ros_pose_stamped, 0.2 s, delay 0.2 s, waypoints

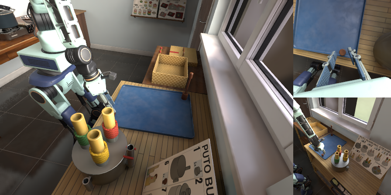R 387 -179 83, 27 13 -95, 45 -89 1, 46. Base. Camera 634 -643 586, -12 75 -66, 98 20 6
pose: {position: {x: 0.3871, y: -0.1786, z: 0.0835}, orientation: {x: -0.961, y: -0.229, z: -0.149, w: 0.033}}
gripper: {position: 0.0458}
base: {forward: 0.0000, left: 0.0000, turn_left: 0.000}

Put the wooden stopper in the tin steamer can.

pose: {position: {x: 0.3865, y: -0.1783, z: 0.0502}, orientation: {x: -0.962, y: -0.227, z: -0.151, w: 0.033}}
base: {forward: 0.0002, left: 0.0003, turn_left: 0.000}
